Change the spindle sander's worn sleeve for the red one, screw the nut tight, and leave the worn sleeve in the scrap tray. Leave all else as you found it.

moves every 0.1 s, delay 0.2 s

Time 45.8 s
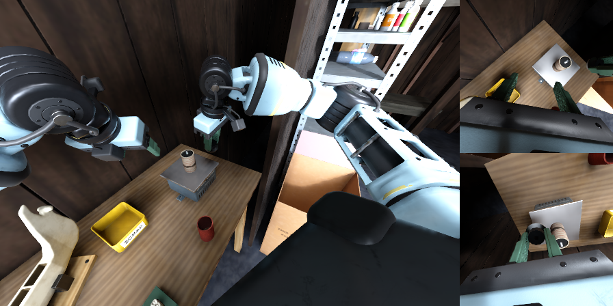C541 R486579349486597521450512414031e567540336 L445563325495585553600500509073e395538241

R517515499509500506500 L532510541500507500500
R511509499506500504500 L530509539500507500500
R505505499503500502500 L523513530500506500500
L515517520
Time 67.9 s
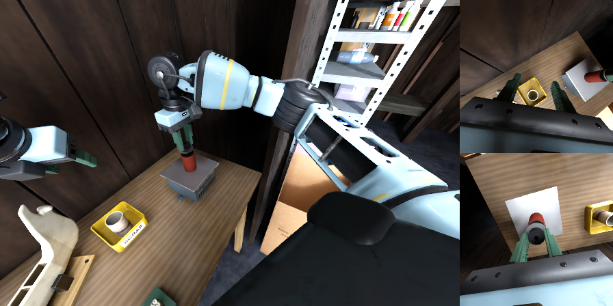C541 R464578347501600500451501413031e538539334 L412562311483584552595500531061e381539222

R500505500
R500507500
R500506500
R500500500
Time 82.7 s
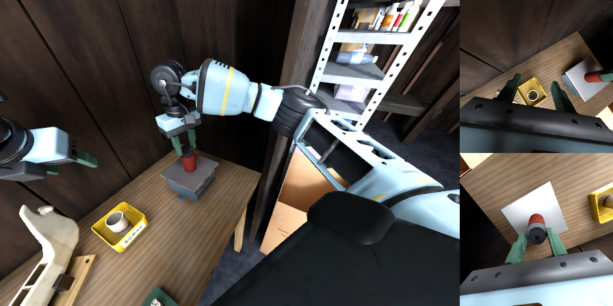C541 R464582347501600500440500420036e538542335 L412562311483584552595500531061e380539222

hold
hold
hold
R501500501500523499500e501496500
R501500501500546499500
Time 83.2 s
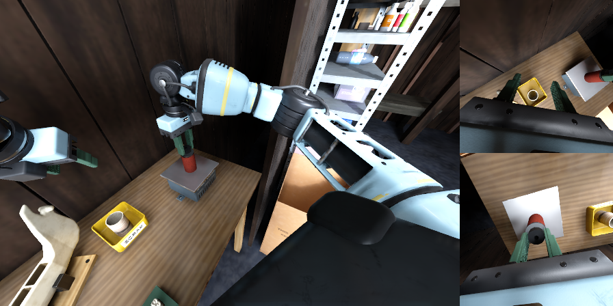C541 R464582347501600500451500413031e538542335 L412562311483584552595500531061e380539222

R501500501500555499500
R501500501500556499500
R501500501500557499500
R501500501500557499500
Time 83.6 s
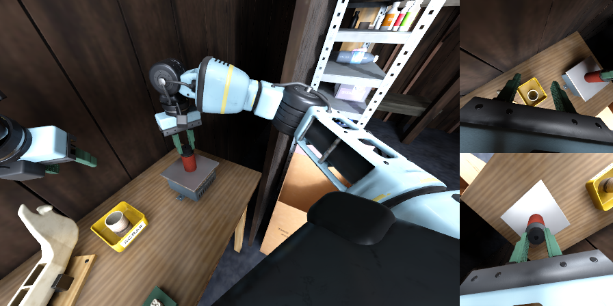C541 R464581347501600499414501449031e539541334 L412561311483584552595500531061e381539222

R501500501500557499500
R501500501500557499500
R501500501500557499500
R500500501500557499500
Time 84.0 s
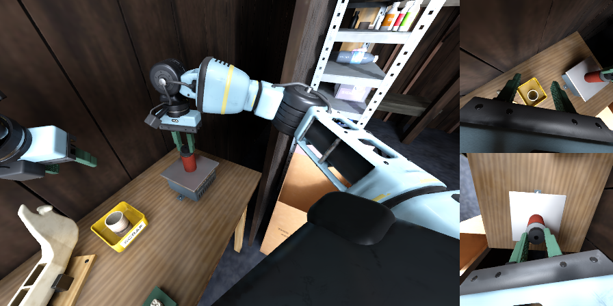C541 R464581347501600499404501529031e539541334 L412561311483584552595500531061e381539222

R500500501500557499500
R500500501500556499500e501496499
R500500501500556499500
R500500501499557499500
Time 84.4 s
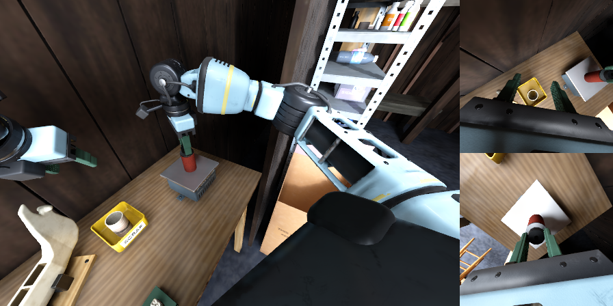C541 R464581347501600500448500586031e539541335 L412561311483584552595500531061e380539222

R500500501499557500500
R500500501500557500500
R500500501500557500500
R500500501500557500500
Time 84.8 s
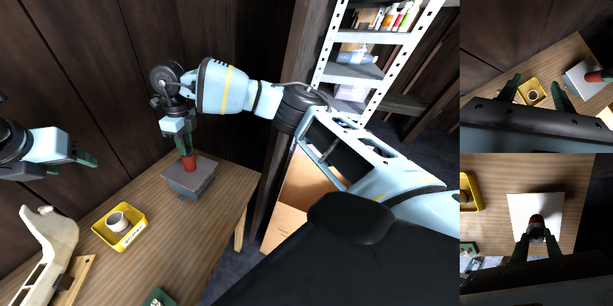C541 R464582347501600500528500596031e539540335 L412562311483584552595500531061e380539222

R500500501500556500500
R500500501500556500500
R500500501499557499500e499496500
R500500501499557499500
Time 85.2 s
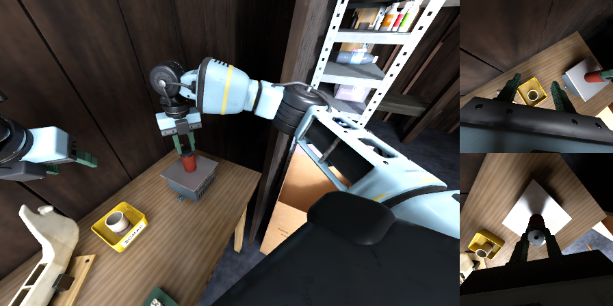C541 R464582347501600500590499544031e539540335 L412562311483584552595500531061e380539222

R501500501500557499500
R501500501500557499500
R501500501500556499500
R501500501500552499511
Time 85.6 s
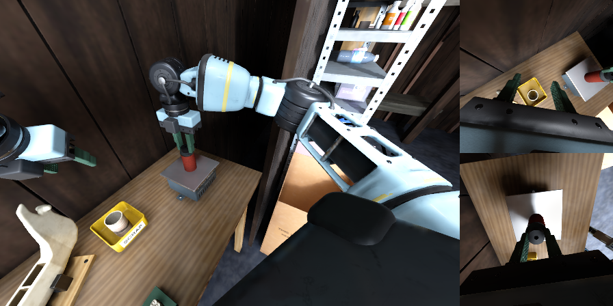C541 R464580346501600499593499464031e539538334 L413561311483584552595500531061e381538222

R501500501500535499500
R500500501500516499500
R500501500
R500500499500501500500
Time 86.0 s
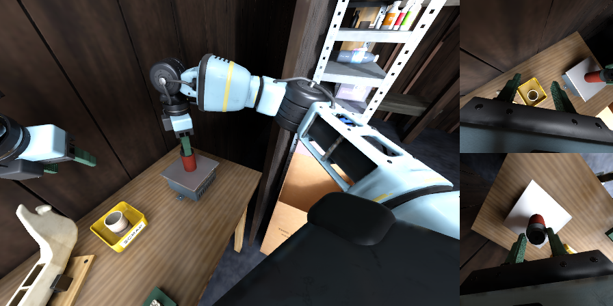C541 R465580347501600500541500409042e540538334 L413561311483584552595500531061e381538221

hold
R500500500
R500500500500496500500
R500500500500477500500
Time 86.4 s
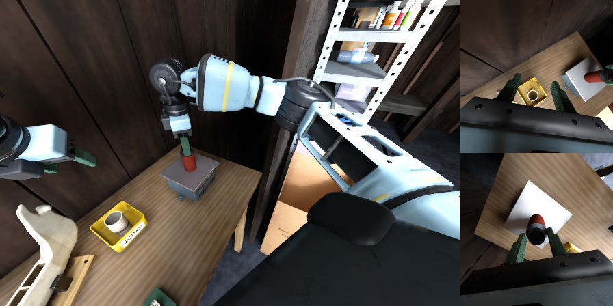C541 R465581347501600500534500406042e539538334 L413561311483584552595500531061e381538221

R500500500500456500500
R500501500500447500500
R500500500500445500500
R500500500500444500500
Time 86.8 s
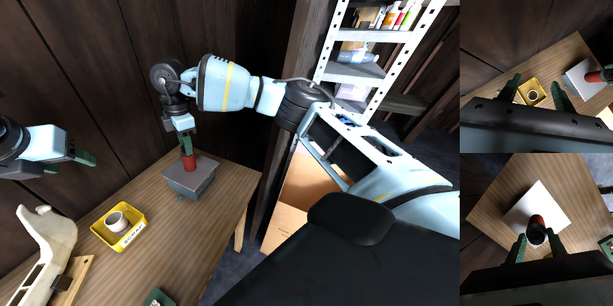C541 R465581347501600500563499422042e539538334 L413561311483584552595500531061e381538221

R500500500500444501500e500498500
R500500500500445501500
R500500500500445500500
R500501500500445500500
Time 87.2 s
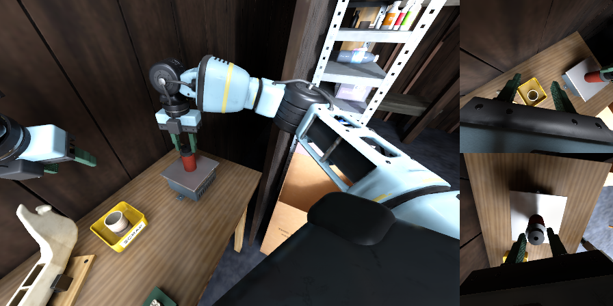C541 R465581347501600500600499494042e539539334 L413561311483584552595500531061e381539222

R499499500500445501500
R500500500500444500500
R500500500500444500500
R500500500500445501500
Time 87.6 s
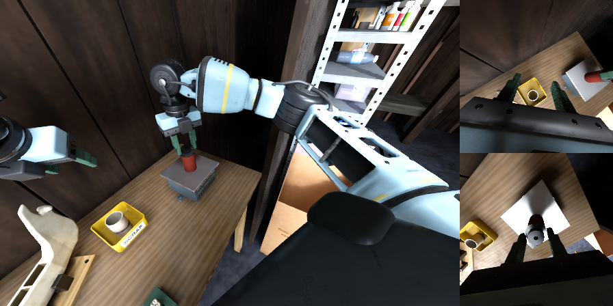C541 R464581347501600500572499569042e539540334 L412562311483584552595500531061e381539222

R500500500500445501500
R500500500500445500500
R500500500500445500500
R500500500500444501500
